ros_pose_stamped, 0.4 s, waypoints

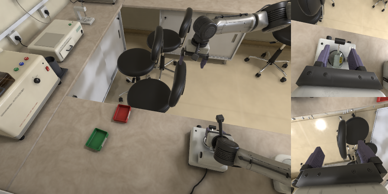R 570 -204 1090, 10 12 -99, 99 5 11, 94. L 418 65 921, -1 -70 -71, -100 0 1, 52. Base. Camera 643 411 1636, 15 -56 -82, -98 -21 -4
right_pose: {position: {x: 0.5699, y: -0.2039, z: 1.0899}, orientation: {x: -0.684, y: -0.725, z: -0.078, w: 0.003}}
right_gripper: {position: 0.0940}
left_pose: {position: {x: 0.4183, y: 0.0655, z: 0.9206}, orientation: {x: 0.657, y: -0.651, z: 0.266, w: 0.272}}
left_gripper: {position: 0.0523}
base: {forward: 0.0000, left: 0.0000, turn_left: 0.000}

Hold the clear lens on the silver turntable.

right_pose: {position: {x: 0.5701, y: -0.2040, z: 1.0901}, orientation: {x: -0.684, y: -0.725, z: -0.078, w: 0.003}}
left_pose: {position: {x: 0.4188, y: 0.0663, z: 0.9146}, orientation: {x: 0.657, y: -0.651, z: 0.267, w: 0.271}}
left_gripper: {position: 0.0323}
base: {forward: -0.0003, left: 0.0000, turn_left: 0.000}
